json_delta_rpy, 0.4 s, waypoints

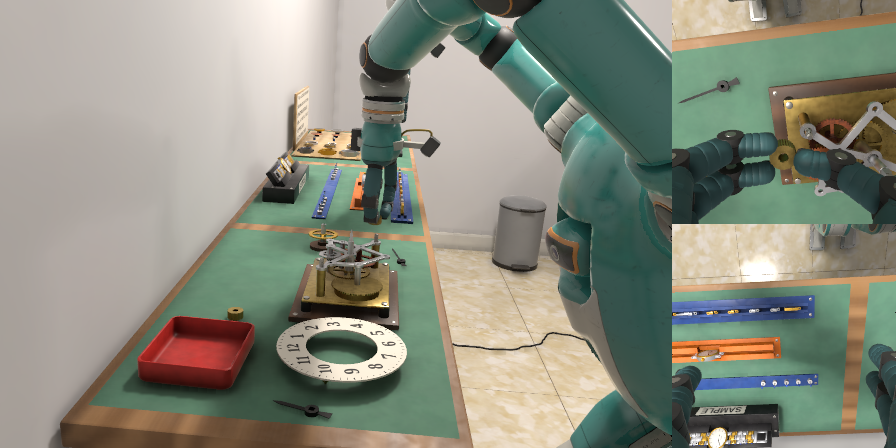R 416 -338 212, 0 0 -100, 0 100 0, 126, tips 0 -75 146, 12 74 147, -12 74 147. L 442 14 90, 0 -1 -100, 17 99 -1, 11, tips 0 15 129, 12 -13 131, -12 -13 131. Base. Camera 445 903 355, 6 -95 -30, -100 -8 5

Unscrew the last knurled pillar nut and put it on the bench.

{"right": {"position": {"x": -0.2, "y": -0.2, "z": 0.1}}, "left": {"position": {"x": 3.8, "y": -33.5, "z": -8.2}, "rotation": {"roll": 0.4, "pitch": -0.5, "yaw": -40.5}, "grip": 0.00, "thumb": {"thumb_x": 0.0, "thumb_y": -3.4, "thumb_z": -2.7}, "index": {"index_x": 0.0, "index_y": 3.3, "index_z": -1.7}, "middle": {"middle_x": 0.0, "middle_y": 6.2, "middle_z": -3.6}}, "base": {"forward": -0.1, "left": -0.1, "turn_left": 0.0}}
